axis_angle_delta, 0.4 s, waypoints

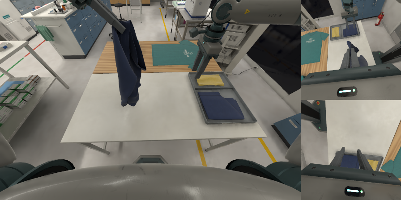R 559 -244 1182, 0 -1 -100, 100 -1 0, 51. L 582 111 1379, -1 -71 -71, -100 1 0, 5. Base. Head 0 54. Camera 129 0 1534, 58 0 -82, 0 -100 0

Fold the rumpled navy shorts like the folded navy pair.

right position: 0.0 0.0 0.0
left position: 0.0 0.0 0.1; rotation: 0.21 0.41 0.89 0.1; gripper: 0.0
base: 0.0 0.0 0.0
